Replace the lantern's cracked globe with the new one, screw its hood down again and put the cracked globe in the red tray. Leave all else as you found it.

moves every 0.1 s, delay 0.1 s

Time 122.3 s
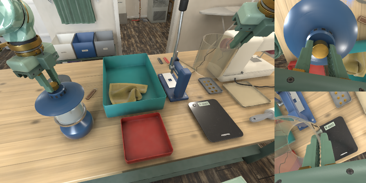C545 R582550350505592539600498492005e628530283 L432575327500600499548501588026e389533271 E486546

L502502498500552500500
L502502498500553499500
L502502498500553499500
L502502498500553499500
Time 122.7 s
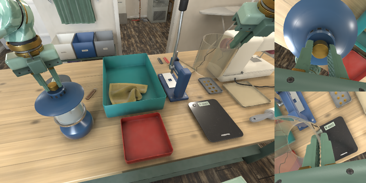C545 R582550350505592539600499492005e628529283 L432575327499600500593501537026e389539272 E486546

L501502498500553499500e502512501
L501502498500552499500e500504500
L501502498500552499500e500502500
L501502498500553500500e500503500
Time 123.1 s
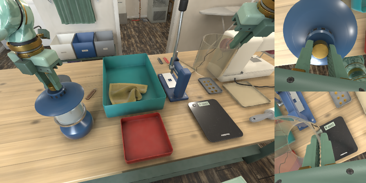C545 R582550351505592539600499492005e627530283 L432575327500600500588500452026e390542273 E486546

L501502498500549500500e500501500
L500503498500541500500
L500503498499536500500
L500503498499534500500
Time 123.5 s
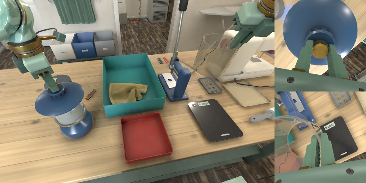C545 R582550351505592540600499492005e627530283 L432575327500600500546500411026e390543273 E486546

L500503499499527499500
L501503499500514499500
L501503499500505500500
hold
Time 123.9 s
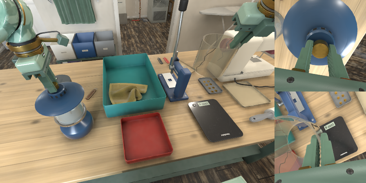C545 R582550351505592540600499492005e628530283 L432575327500600500530500405026e391546273 E486546

hold
L501503499499501500520
hold
L500501499500501500500
